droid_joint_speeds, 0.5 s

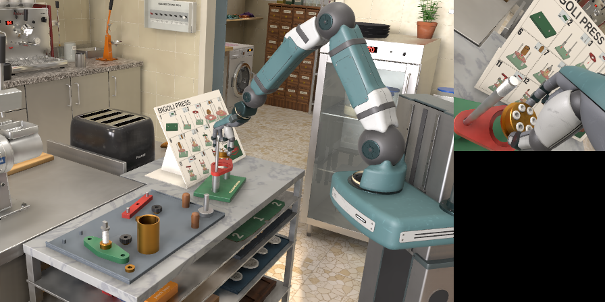R joints 60 26 114 3 0, 347 -469 146, 0 1 -100, 50 -87 -1, 28, tips 15 17 124, 16 75 125, 6 45 64. Torso joints 708. Base. Camera 754 992 670, -26 -91 -33, -96 26 6

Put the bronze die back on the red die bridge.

[0.00, 0.11, 0.00, -0.11, 0.00, 0.87, 0.002, 0.000, -0.001, 0.000, 0.000, 0.000, 0.000, 0.002, -0.002, 0.000, 0.000, 0.000, 0.000]
